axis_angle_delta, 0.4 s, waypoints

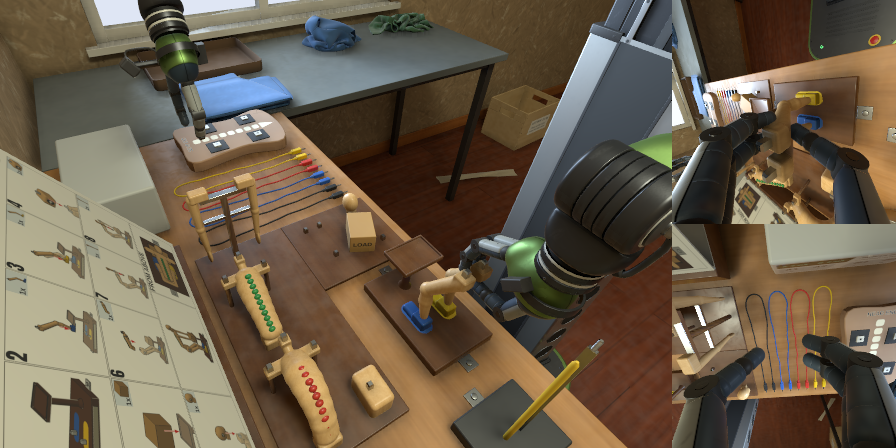R 648 -297 205, -1 0 -100, 14 -99 0, 41, tips 0 -30 145, 12 28 146, -12 28 146. L 348 154 143, -2 -66 -75, 9 75 -66, 12, tips 0 13 143, 12 -17 146, -12 -14 146. Base. Camera 669 382 558, -30 -66 -69, -92 40 2

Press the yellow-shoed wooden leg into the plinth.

right position: 0.0 0.0 0.0; thumb: 0.0 0.0 0.0; index: 0.0 0.0 0.0; middle: 0.0 0.0 0.0
left position: 0.1 1.2 1.4; rotation: 1.00 0.07 0.06 0.5; gripper: 2.9; thumb: 0.0 1.1 0.1; index: 0.0 -1.0 0.0; middle: 0.0 -1.1 0.0
base: 0.0 0.0 0.0
